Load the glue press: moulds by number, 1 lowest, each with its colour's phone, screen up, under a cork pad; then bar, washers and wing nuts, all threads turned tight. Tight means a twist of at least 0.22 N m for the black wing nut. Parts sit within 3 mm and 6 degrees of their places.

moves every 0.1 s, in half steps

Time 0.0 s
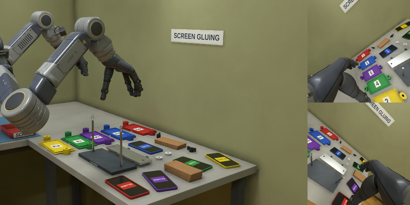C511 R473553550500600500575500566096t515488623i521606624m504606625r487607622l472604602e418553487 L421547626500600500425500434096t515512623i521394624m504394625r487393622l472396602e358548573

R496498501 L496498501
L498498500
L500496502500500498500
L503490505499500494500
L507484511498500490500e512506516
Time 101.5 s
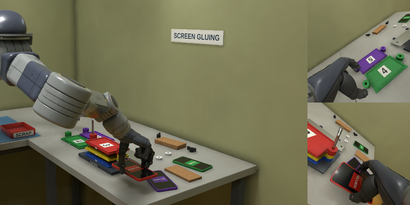C511 R489604530501600501580499560067t514504624i524586626m506587625r490542556l478541551e454535436 L410601655510598482412500453064t515493625i524414626m507414626r490460566l479461560e314511645

R560450562e569466557
R554448569e567466566
R541448577500500498500e561478572
R528450582e555480575
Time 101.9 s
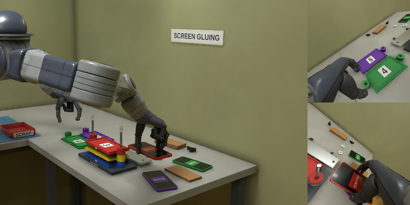C511 R499594546501600500580499560067t514504624i524586626m506587625r490542556l478541551e468529450 L410601655510598482412500453064t515493625i524414626m507414626r490460566l479461560e314511645

R509458588e551486582
R491464593e545490586
R473474593e538498590
R458486590501502498500e531504593
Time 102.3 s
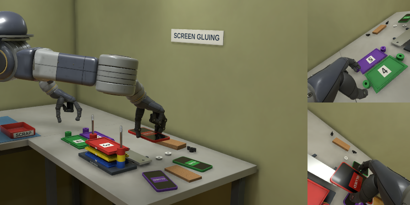C511 R497587567501600500580499560067t514504624i524586626m506587625r490542556l478541551e478526469 L410601655510598482412500453064t515493625i524414626m507414626r490460566l479461560e314511645

R446498585e523510595
R439508580e516514593
R435516571e509516588
R432522558e501520582
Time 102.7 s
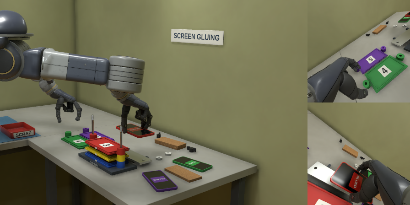C511 R483590584502600501581498559067t514504624i524586626m506587625r490542556l478541551e482529489 L409601655510598482412500453064t515493625i524414626m507414626r490460566l479461560e314511645

R435522536e498518560
R442518516e497518538
R449512492e496516517
R450508471e498512499
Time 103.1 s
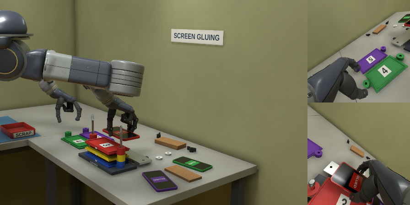C511 R471594586502600501581498559067t514504624i524586626m506587625r490542556l478541551e481533498 L409601655510598481412500453064t515493625i524414626m507414626r490460566l479461560e314511645

R449506461e500506490
R449506459t500512500r500501500l500501500
R457504465
R470502476
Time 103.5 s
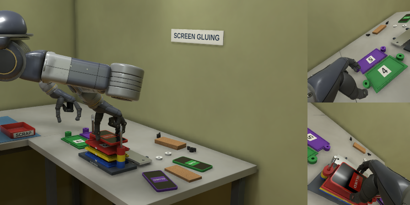C511 R461595578502600501581498559067t514503624i524585626m506587625r490543556l478542551e481535496 L409601655510598482412500453064t515493625i524414626m507414626r490460566l479461560e314511645

R487500487
hold
hold
R498498499
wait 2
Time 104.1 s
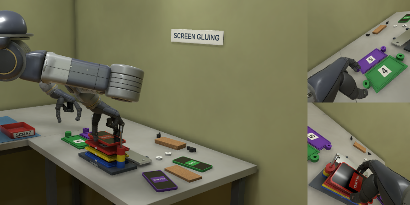C511 R460596578502600501581498559067t513503624i524585626m506587625r490543556l478542551e481536496 L409601655510598481412500453064t515493625i524414626m507414626r490460566l479461560e314511645

R500512498
R500524500t501509501i499493500m500498500
R500524498t500503500i500498500m500499500
R500514498t500499500i500501500m500501500
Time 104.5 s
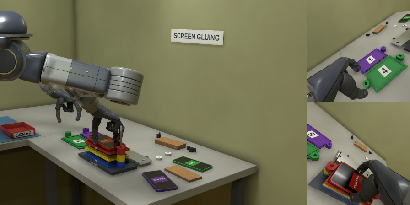C511 R460600578502600501581498559068t513503624i524586626m506587625r490543556l478542551e480538496 L409601655510598481412500453064t515493625i524414626m507414626r490460566l479461560e314511645

R500506498t500498500i500502500m500502500
R500502498t500497500i500504500m500504500
Rt500497500m500504500
Rt500497500
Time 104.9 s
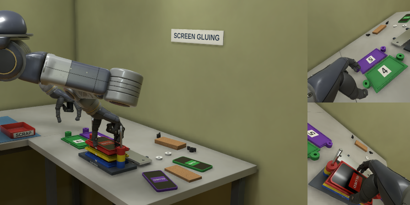C511 R460601578502600501581498559074t513500624i524589626m506590625r490543556l478542551e480539496 L409601655510598482412500453064t515493625i524414626m507414626r490460566l479461560e314511645

hold
Rt500499500
Rt501502500i500503500m500502500r500500503l500500502
Rr500500504l501498505
Rm500501500r500496505l500499503
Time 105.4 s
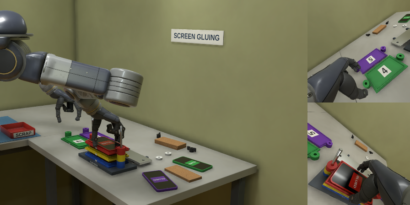C511 R460601578502600501581498559077t514500624i524592626m506593625r490543559l478541554e480539496 L409601655510598481412500453064t515493625i524414626m507414626r490460566l479461560e314511645

R499500496t501501500r500498505l500499502
Rr500498503l500500502
Rr500500502
R500498498r500500502
Rl501500501
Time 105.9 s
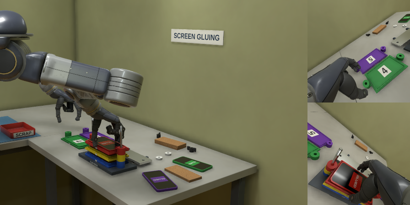C511 R460601578502600501581498559077t514500624i524592626m506593625r490540564l478540557e480539496 L409601655510598481412500453064t515493625i524414626m507414626r490460566l479461560e314511645

R500488498e503486503
R499470496
R503458497t501505500i500496500m500495500r500500502l500499502
R514460499
